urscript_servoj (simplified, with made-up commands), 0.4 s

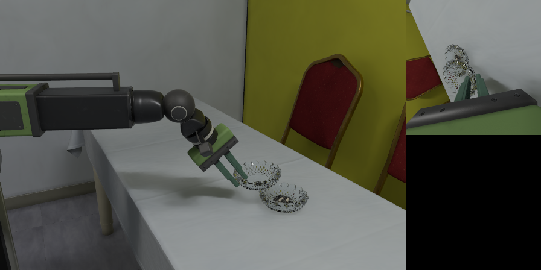R joints -70 165 12 -55 71, 301 795 822, 5 60 -80, -8 -80 -60, 17. Torso joints 527. Camera 1003 364 1246, -85 40 -35, 43 90 0
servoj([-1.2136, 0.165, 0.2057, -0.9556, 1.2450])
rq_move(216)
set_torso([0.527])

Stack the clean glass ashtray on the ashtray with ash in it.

servoj([-1.2245, 0.216, 0.0496, -0.9225, 1.5045])
rq_move(254)
set_torso([0.528])
